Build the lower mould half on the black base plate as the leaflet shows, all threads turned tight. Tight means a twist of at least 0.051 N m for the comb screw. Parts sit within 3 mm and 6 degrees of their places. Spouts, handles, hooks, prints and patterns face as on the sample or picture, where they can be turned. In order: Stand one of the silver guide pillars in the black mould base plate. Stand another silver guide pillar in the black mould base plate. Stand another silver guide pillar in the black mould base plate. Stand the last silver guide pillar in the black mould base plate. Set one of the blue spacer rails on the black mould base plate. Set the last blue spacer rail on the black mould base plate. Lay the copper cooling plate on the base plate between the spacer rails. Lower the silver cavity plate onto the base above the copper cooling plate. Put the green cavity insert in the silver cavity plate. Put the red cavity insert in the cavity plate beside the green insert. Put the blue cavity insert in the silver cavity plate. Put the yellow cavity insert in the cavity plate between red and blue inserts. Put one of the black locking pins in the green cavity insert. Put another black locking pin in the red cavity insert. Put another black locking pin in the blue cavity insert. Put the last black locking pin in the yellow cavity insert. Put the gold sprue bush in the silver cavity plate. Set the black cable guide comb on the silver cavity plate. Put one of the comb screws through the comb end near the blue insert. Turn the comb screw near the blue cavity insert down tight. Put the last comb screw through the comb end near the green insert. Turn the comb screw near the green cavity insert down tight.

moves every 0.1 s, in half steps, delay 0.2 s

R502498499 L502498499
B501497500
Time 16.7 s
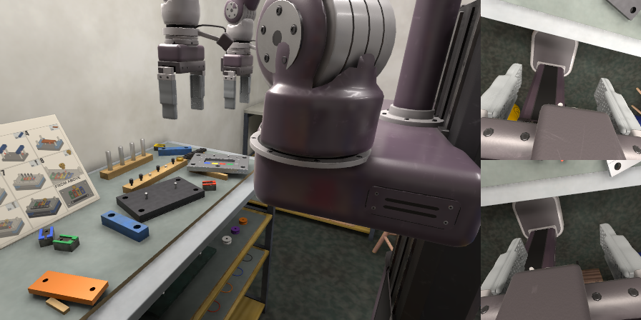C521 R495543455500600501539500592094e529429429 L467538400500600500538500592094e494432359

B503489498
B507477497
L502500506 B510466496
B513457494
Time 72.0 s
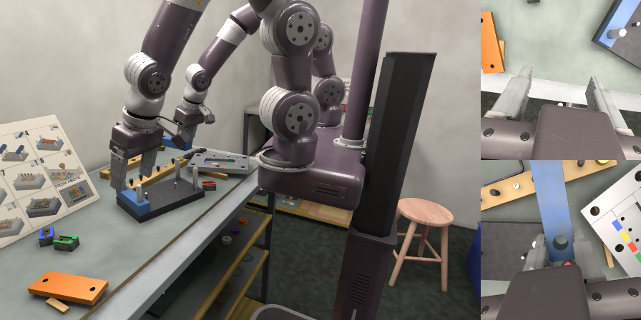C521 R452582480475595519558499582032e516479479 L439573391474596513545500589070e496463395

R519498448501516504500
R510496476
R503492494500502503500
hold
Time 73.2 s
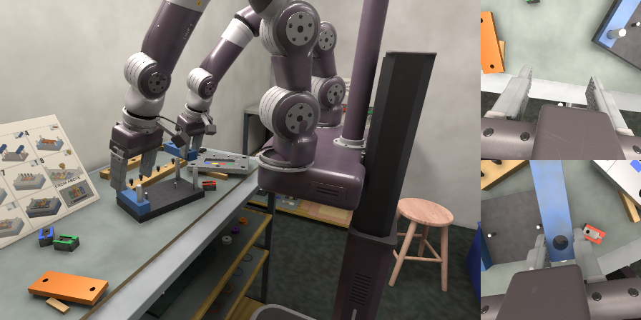C521 R459583462478595523571500571032e518481467 L439573392474596513545500589070e496463395

R528490475
R518492485
hold
hold
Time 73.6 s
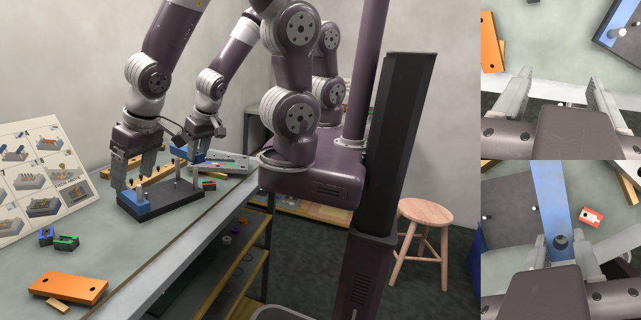C521 R465583456477595523571500571032e522479464 L440573391474596513545500589070e496463395

hold
R503492500
hold
hold
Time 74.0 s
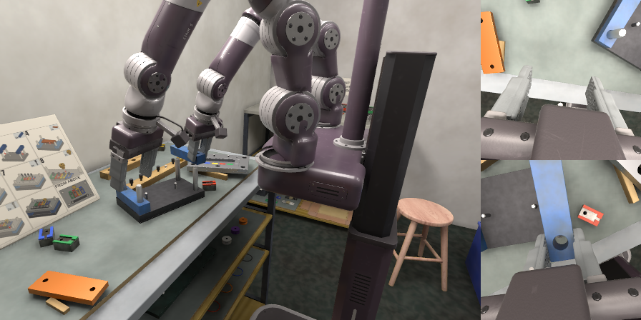C521 R465583456477595523571500571032e522479464 L439573392474596513545500589070e496463395

R506492503
hold
hold
hold
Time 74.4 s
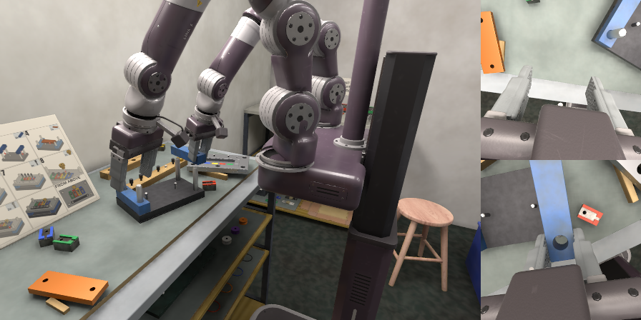C521 R466583456477595523571500571032e523479464 L439573392474596513545500589070e496463395

R496500499
R493508496
R496510496
R499508499504500504500
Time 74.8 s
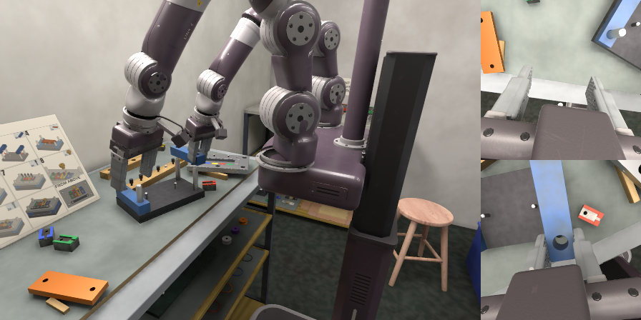C521 R465584456477595523571500571032e522480464 L440573392474596513545500589070e496463395

R501508501
R504508501
hold
R503494500
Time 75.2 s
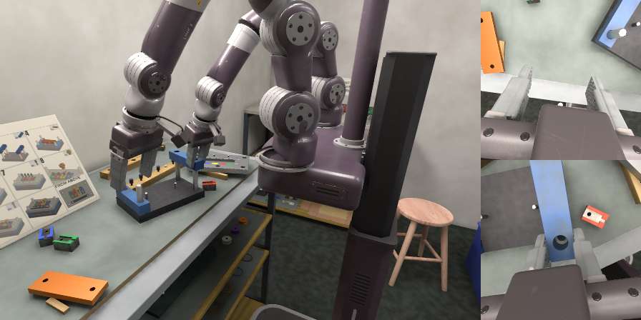C521 R464588455477594524571500571032e520482462 L439573392474596513545500589070e496463395

hold
hold
R503508500
R503526500
R504538501
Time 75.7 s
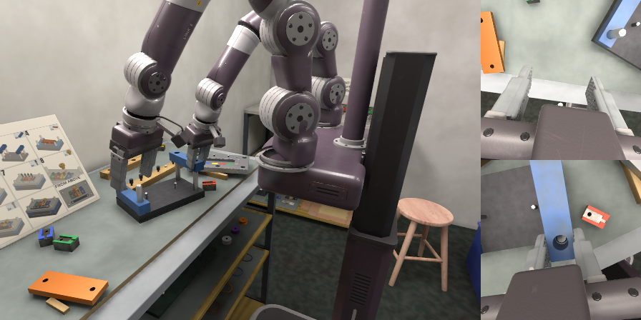C521 R464589455477594524571500571032e519483462 L439573392474596513545500589070e496463395

R504540501
R503540500
R503540500
R504532501
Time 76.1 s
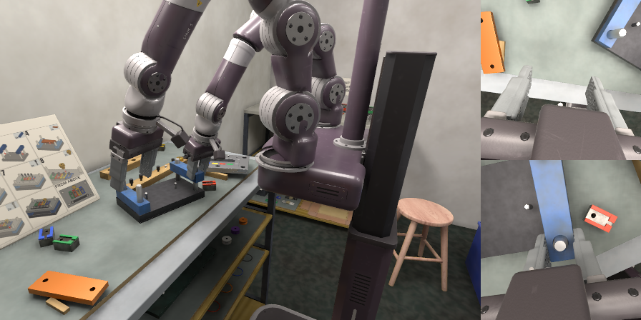C521 R464599455477594524571499571032e516489460 L439573392474596513545500589070e496463395

R504520501
R503504500
hold
hold
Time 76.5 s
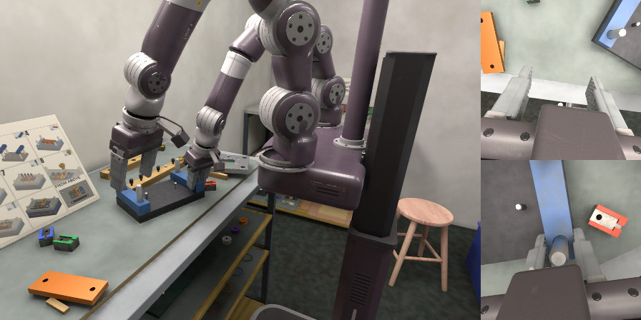C521 R464606455476594524571500571032e513495459 L439573392474596513545500589070e496463395

R504496501
hold
R503494500
R501496501499500499518
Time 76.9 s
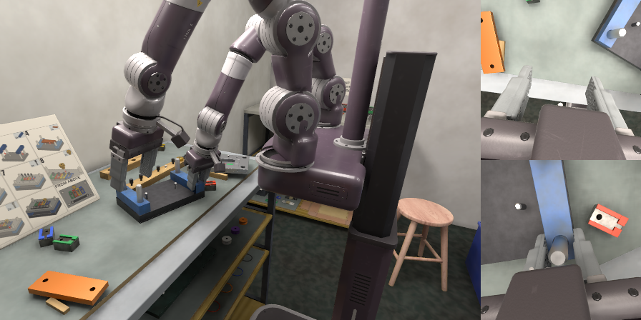C521 R464606455476594524571500571032e513495459 L439573392474596513545500589070e496463395

hold
R504498501
hold
hold
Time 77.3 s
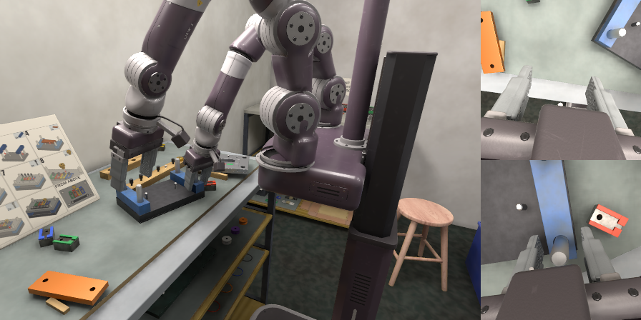C521 R464606455476594523571500571050e513494459 L440573392474596513545500589070e496463395

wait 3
R503500503
hold
R501498501
hold
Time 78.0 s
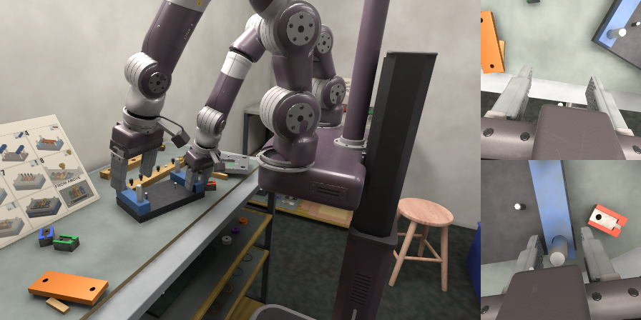C521 R464606455477594524571500571050e513495459 L440573391474596513545500589070e496463395

hold
R503476500 L492506486500496497504
R504450501 L479518467499492493500
R506426509499500499500 L465530445494488489500
R510410518 L454538428493484484500
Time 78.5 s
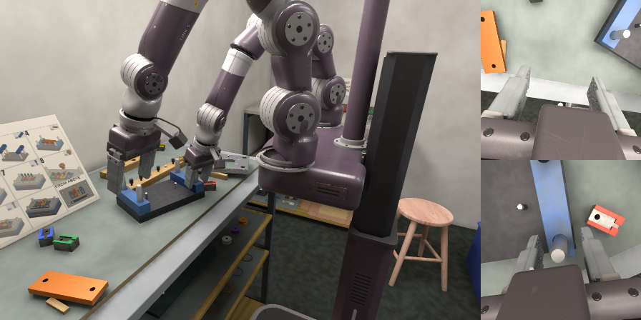C521 R464603455476594523571500571050e514493459 L438575389475596512543499590074e494464394

R525404543500498500500 L447544418493482482500
R539406565500494500520 L444546415493482482500
R546408578500494497500 L445546416493482482500
R549412584500494497500 L451542422493482484500
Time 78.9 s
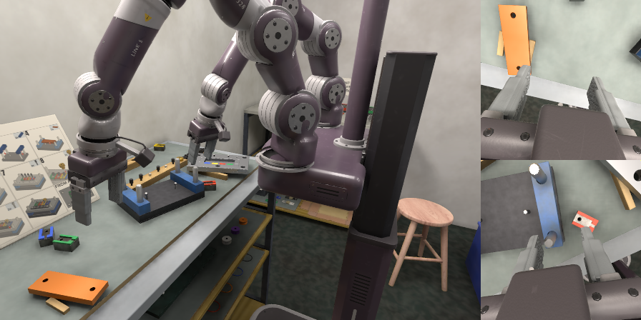C521 R468584462476594522569501572050e522480466 L427584373487599507532498595074e479472387

R552424589500492497500 L462532439494486489500
R556436596500492497500e578452550 L476520462496490493500e480530486
R562452605501492499500 L489506483
R565470611501492499500 L499500496
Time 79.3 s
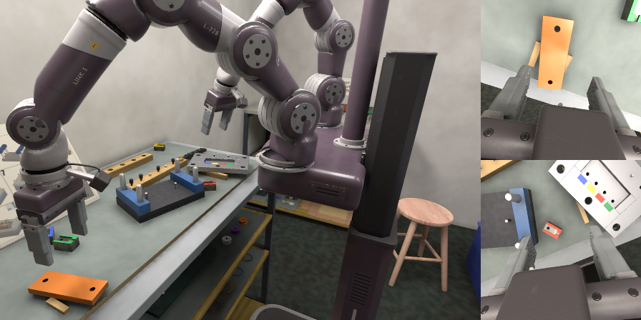C521 R478566480475595520565501576070e540466479 L417592358498600503521498598074e465486378

R565486613501492499500
R563494612501492499500
R565498611501492496500
R565500611500490497500
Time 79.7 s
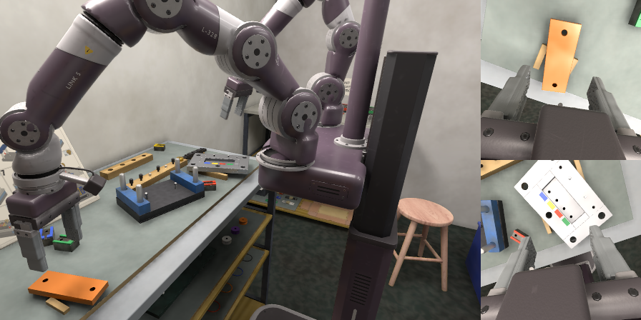C521 R491561504474595517559502581070e556460487 L417593356499600502520499598074e464489377

R565506613501490499500
R565512616503492500500
R563520615503492500500
R563530612501492499500
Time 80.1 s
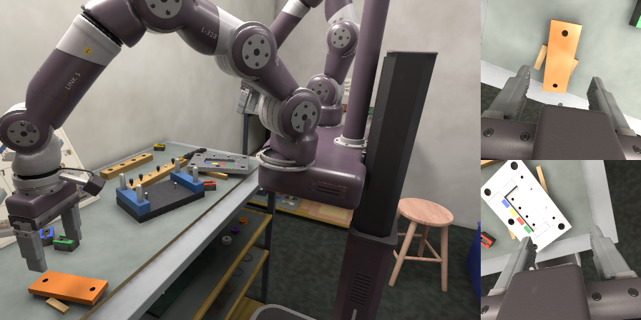C521 R505562527474595515553501585070e561459489 L416593356498600502520499598074e464489376

R563538609503492497500
R559540599503492497500
R548532577503494500500
R534522551
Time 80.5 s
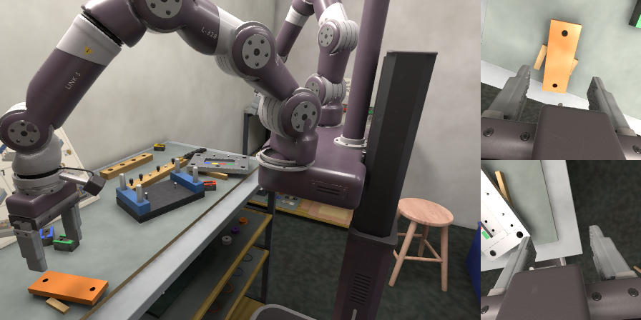C521 R518568550473595513547501588070e556462500 L416593356498600502520499598074e464489376

R518512527503500497500
L501498499
hold
hold
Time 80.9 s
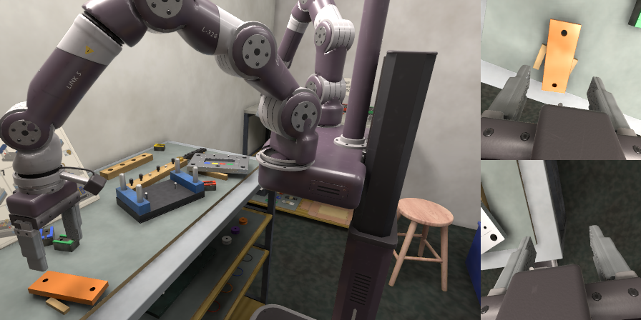C521 R524573560473596513545501589070e555466510 L416593357498600502520499598074e464489377

hold
hold
L503512500499500499500
L504532499
L507550499
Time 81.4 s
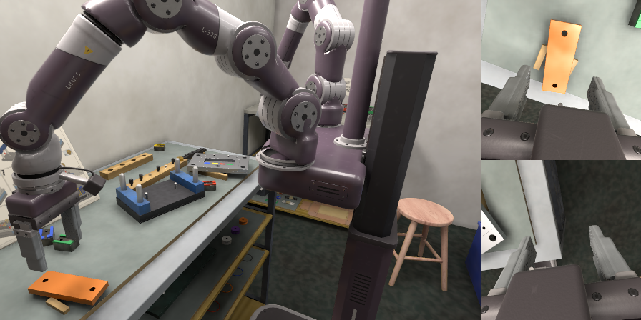C521 R524573560474596513545500589070e555466510 L416593356498600502520499598074e464489377

L508560497499498499486
L508560497
L508552500
L506538500
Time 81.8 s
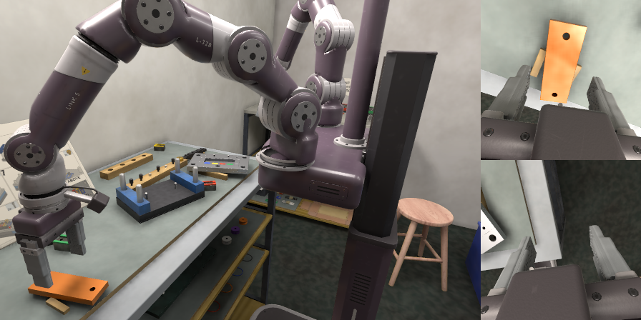C521 R523573560474596513545500589070e555466510 L417603356500600501519499598072e460495375

L506526500
L503512500
hold
hold
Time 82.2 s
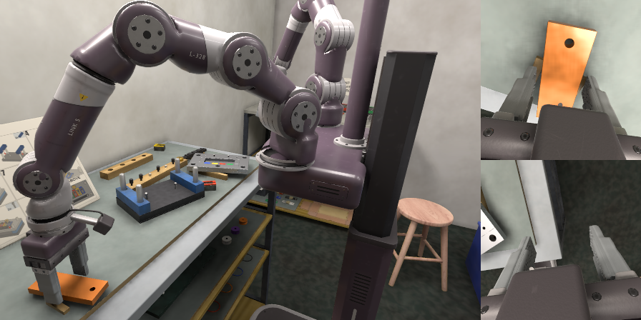C521 R523573560474596513545500589070e555466510 L418613356500600501519499598060e458501374

L503498500500500500479
L503498500
hold
hold
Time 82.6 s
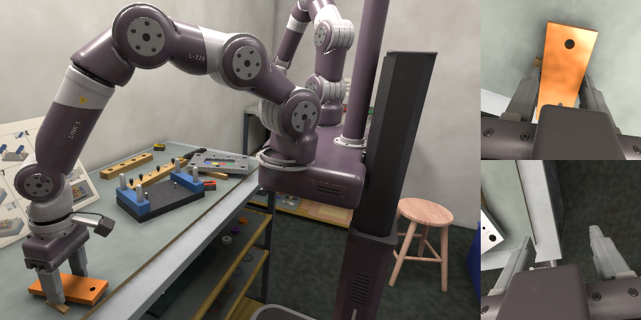C521 R523573560474596513545500589070e555466510 L418613356500600501519499598047e457502374

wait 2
L503474500
L504450501
L513428504499498501500
L530420513499494501500
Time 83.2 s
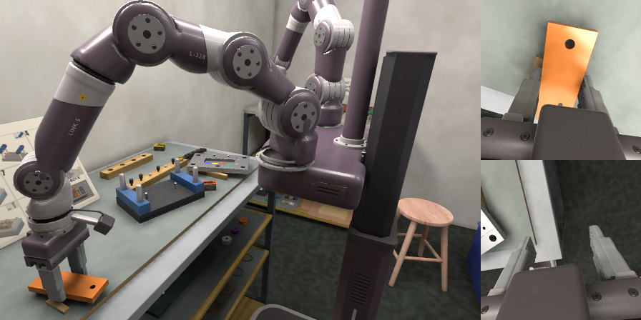C521 R523573560474596513545500589070e555466510 L418611356500600501519499598048e458501374

L565442529500488500500
L596472543500482500500
L609488553501476499500
L610490563500474497500
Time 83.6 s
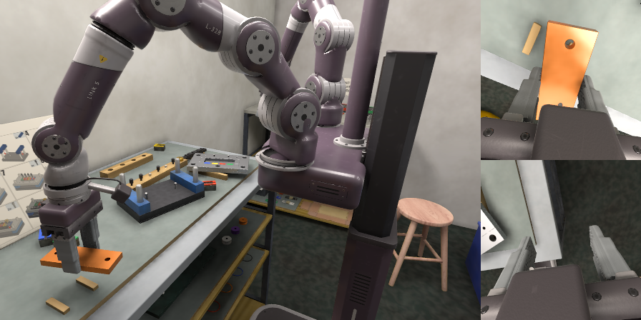C521 R523573560474596513545500589070e555466510 L428599360499600500512500599048e465488377

L603492578500472497500
L589492592501468499500
L569492606501464499500
L552494618501464499500
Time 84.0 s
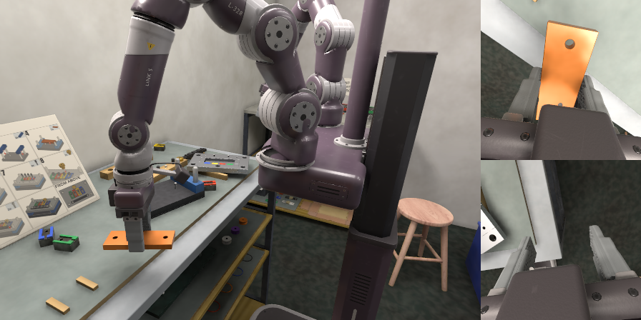C521 R524573560474596513545500589070e555466510 L450598375500600499491501600048e475478384

L541494623501464499500
L528496625503464500500
L509496626503464500500
L492498626503466500500
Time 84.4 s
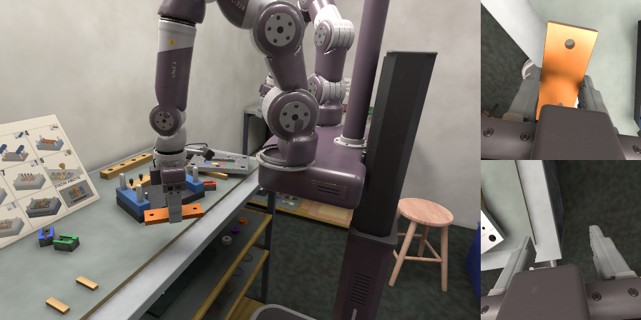C521 R524573560474596513545500589070e555466510 L460598401500600499464501593048e479474400

L468500622503468500500
L450502614503472500500
L437502607501474501500
L435502596501478501500
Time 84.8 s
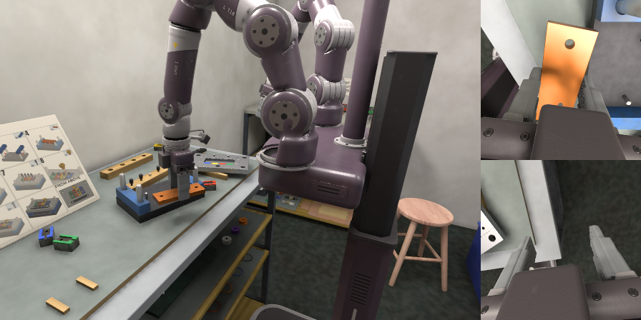C521 R524573560474596513545500589070e555466510 L456599428501600499441501581048e478476418

L447500575501484501500
L464498549501490501500
L483494525
L496494507501498501500
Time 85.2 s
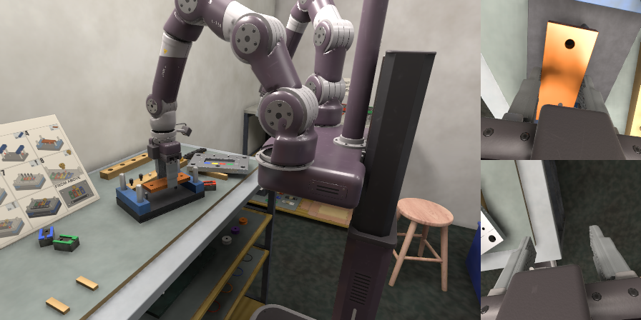C521 R523573560474596513545500589070e555466510 L444601446501600499430502571048e474482429

L500494500
hold
hold
hold
